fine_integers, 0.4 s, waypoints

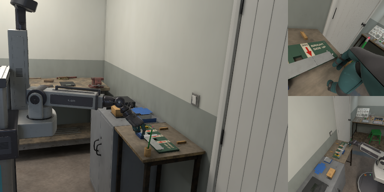R 627 -245 92, 25 7 -97, 51 -86 7, 38, tips 15 21 122, 23 74 123, 6 74 123, -9 31 78, -18 32 70. Base. Camera -11 -1730 739, 39 89 -24, 92 -38 7
62732,-24511,9236,-29977,-8311,-4120,3773,1518,2141,12166,2334,7418,12310,644,7409,12284,-862,3127,7816,-1835,3221,7025,0,0,0

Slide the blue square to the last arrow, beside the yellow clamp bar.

65845,-17304,8572,-26906,-15882,-2142,3798,1530,2117,12168,2331,7425,12309,640,7396,12281,-862,3106,7719,-1784,3182,7053,16,5,4
